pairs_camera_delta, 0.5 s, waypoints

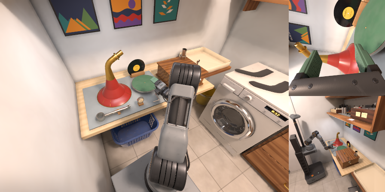R 74 -94 853, -57 -57 59, 32 51 80, 75. Base. Camera 714, 0 -70 -72

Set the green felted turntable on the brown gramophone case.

position x=-25 y=-1 z=+42 rotation rx=-16.6 ry=-0.7 rz=+21.4
